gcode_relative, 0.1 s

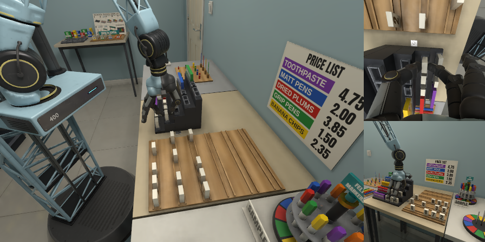R 497 177 98, 4 4 -100, -91 -41 -6, 9, tips 0 -17 175, 30 97 176, 0 16 178, -30 97 176. Base. Camera 748 -404 525, -23 76 -61, 96 27 -3

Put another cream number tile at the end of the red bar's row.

M100 (thumb) 0.0 -2.1 0.0
M100 (middle) 0.0 2.1 0.1
